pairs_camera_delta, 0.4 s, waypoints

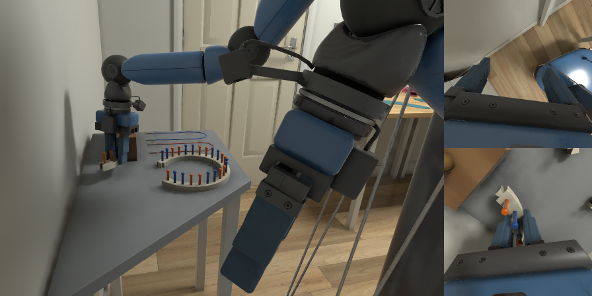R -275 26 821, -10 96 27, 97 16 -19, 22. L 37 86 284, -39 88 29, 41 -11 91, 94. Base. Camera 397, 6 -92 -38

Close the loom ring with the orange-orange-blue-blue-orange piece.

R: position x=+21 y=-31 z=-12 rotation rx=-2.7 ry=+25.7 rz=+17.2 grip=-22 | L: position x=+1 y=+0 z=+0 rotation rx=+0.0 ry=+0.0 rz=+0.1 | base forward=+0 left=+0 turn_left=+0.0
